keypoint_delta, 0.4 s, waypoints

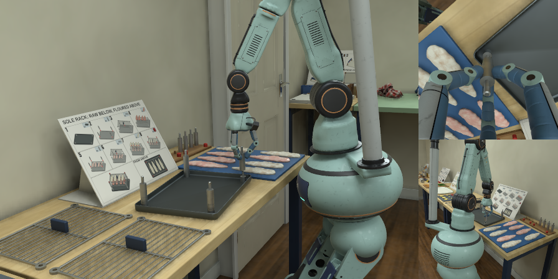R 93 398 1456, 2 100 0, -100 2 1, 14, tips 0 -16 145, 13 7 145, -12 7 145. Base. Camera 495, -1 23 97, 100 4 0

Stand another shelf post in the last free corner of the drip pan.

R501519500484500501513499500t500512494i485490490m515490490
